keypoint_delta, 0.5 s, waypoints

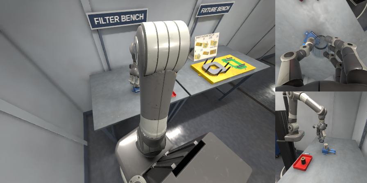R -2 548 552, 0 100 -1, -48 -1 -88, 50, tips 0 -38 175, 30 19 178, 0 35 178, -30 19 178. Camera 1569, 0 77 63, 100 0 0

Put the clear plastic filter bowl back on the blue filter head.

R499504560490499490510500513t500530490i500483494m500482496r500483494
